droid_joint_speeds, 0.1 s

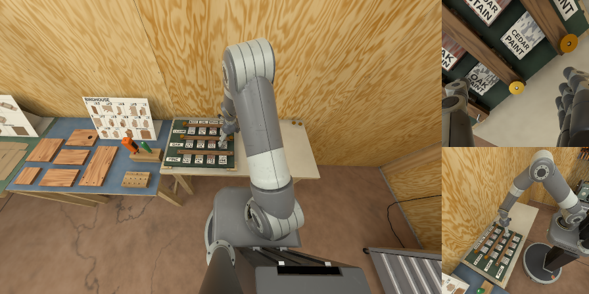R joints -23 41 -10 113 -1 28 49, 553 100 71, 6 -6 -100, 68 -73 8, 152, tips 0 -93 176, 30 90 178, 0 90 178, -30 91 178. Torso joints 867. Base. Camera 7 158 879, 50 1 -87, 1 -100 0

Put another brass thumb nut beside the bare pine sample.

[0.05, -0.11, -0.01, 0.02, -0.06, 0.09, -0.10, 0.00, 0.000, 0.000, 0.000, 0.000, 0.000, 0.000, 0.000, 0.000, 0.000, 0.000, 0.000, 0.000, 0.000, 0.000, 0.000, 0.00]
